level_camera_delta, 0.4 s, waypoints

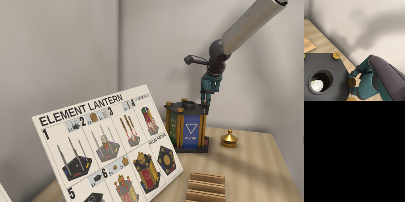R 217 288 1085, -1 100 0, 1 0 100, 9, tips 5 26 124, 23 55 127, 7 45 71, -10 42 64, -21 41 57. Base. Camera 1255, 1 26 97, 100 -3 0

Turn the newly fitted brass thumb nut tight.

R501500499500500500491t510499500i492504500m500500499r500500500l500500500 B500500500
